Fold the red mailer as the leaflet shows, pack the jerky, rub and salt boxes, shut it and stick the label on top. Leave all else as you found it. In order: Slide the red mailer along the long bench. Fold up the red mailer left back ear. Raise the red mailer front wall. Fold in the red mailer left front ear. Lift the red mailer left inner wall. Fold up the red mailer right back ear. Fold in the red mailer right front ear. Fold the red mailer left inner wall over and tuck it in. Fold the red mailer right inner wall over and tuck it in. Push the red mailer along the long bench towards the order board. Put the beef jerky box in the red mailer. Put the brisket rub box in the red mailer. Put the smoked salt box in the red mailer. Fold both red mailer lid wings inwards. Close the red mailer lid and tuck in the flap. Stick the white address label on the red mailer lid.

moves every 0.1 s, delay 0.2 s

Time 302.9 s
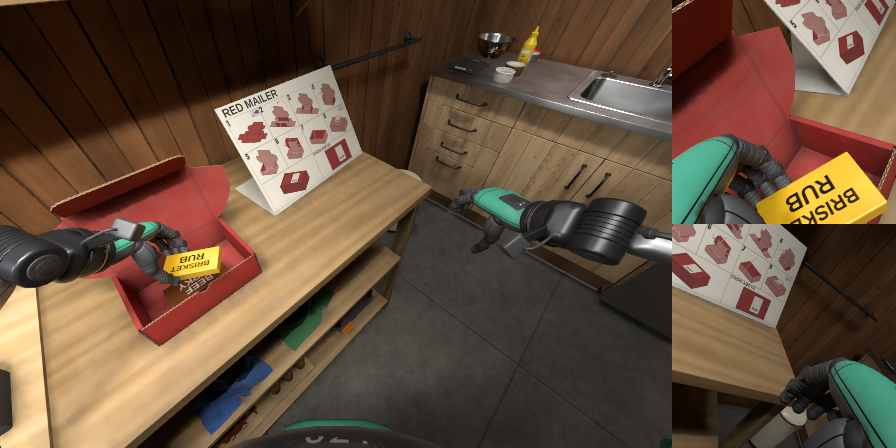C547 R563600337491596527470471591072t515503625i521590626m504590625r488591622l472592608e627539239 L424605319525597505519500402050t515487624i520421625m504422626r487422621l473425609e389580215 E500545

L494505503501473502500
L494499505498473503500
L493494505496475504500
L495495503497484503500
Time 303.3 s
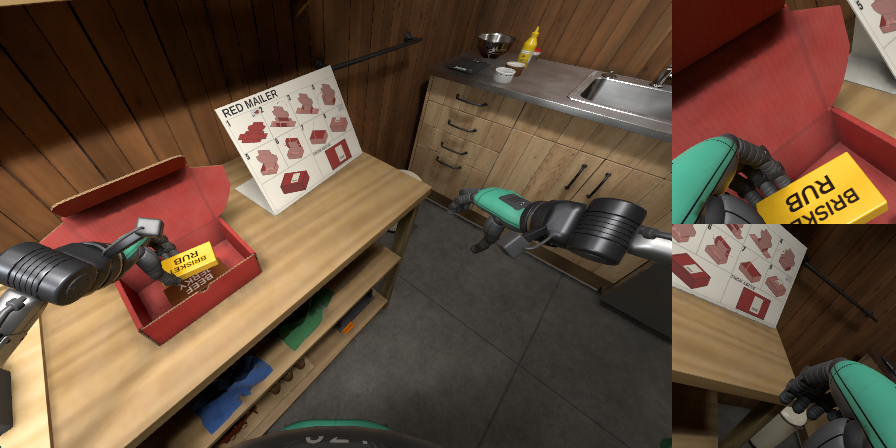C547 R563600337491596528470471591072t515503625i521590626m504590625r488591622l472592608e627539239 L420608320519597517553504415050t515487624i520422625m504422626r487422621l473425609e396587214 E500545

L499497501
L500499500
hold
E502500
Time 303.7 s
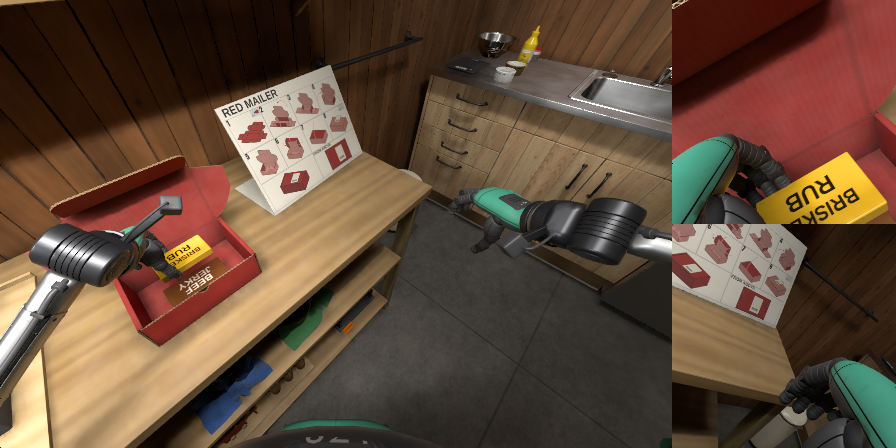C548 R563600337491596527470471591072t515503625i521590626m504590625r488591622l472592608e627539238 L418607321512598517572504431050t515487624i520422625m504422626r487422621l473425609e398591221 E500545

E519499
E548497
E582495
E607493
